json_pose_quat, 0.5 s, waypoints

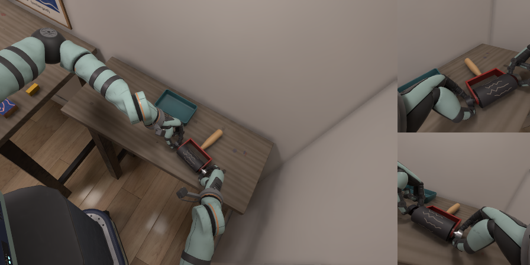R 582 2 846, 1 53 -85, 92 32 21, 10, tips 13 23 104, 13 54 105, 6 38 53. L 540 128 846, 0 -53 -85, -92 -33 20, 11, tips 13 -22 104, 13 -54 105, 5 -37 53. Base. Camera 348 -158 1616, 32 34 -89, 89 -44 15
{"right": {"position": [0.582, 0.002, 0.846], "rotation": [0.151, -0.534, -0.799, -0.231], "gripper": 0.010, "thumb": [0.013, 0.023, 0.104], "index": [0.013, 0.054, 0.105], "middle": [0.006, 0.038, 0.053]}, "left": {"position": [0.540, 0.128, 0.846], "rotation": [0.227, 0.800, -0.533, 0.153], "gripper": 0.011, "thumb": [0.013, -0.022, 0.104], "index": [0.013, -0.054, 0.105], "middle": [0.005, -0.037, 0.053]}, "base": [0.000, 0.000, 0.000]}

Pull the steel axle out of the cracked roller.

{"right": {"position": [0.582, 0.002, 0.845], "rotation": [0.150, -0.535, -0.798, -0.234], "gripper": 0.000, "thumb": [0.014, 0.034, 0.102], "index": [0.015, 0.044, 0.102]}, "left": {"position": [0.531, 0.152, 0.843], "rotation": [0.155, 0.791, -0.555, 0.205], "gripper": 0.000, "thumb": [0.014, -0.032, 0.102], "index": [0.014, -0.044, 0.102]}, "base": [0.000, 0.000, -0.001]}
